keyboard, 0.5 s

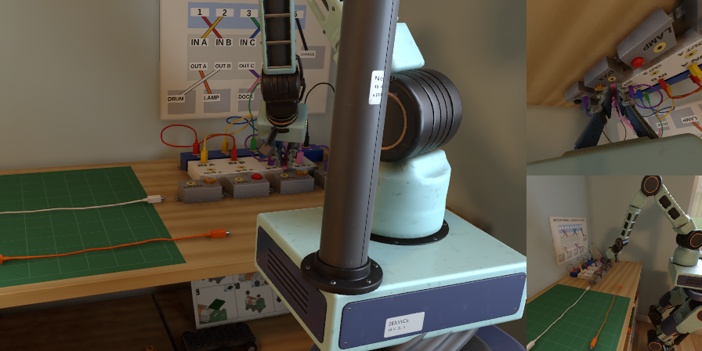R 71 424 1306, 10 74 67, -99 0 15, 12. Base. Camera 501, 2 34 94, 100 -6 0

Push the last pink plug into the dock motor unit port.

> f13 w1 x6
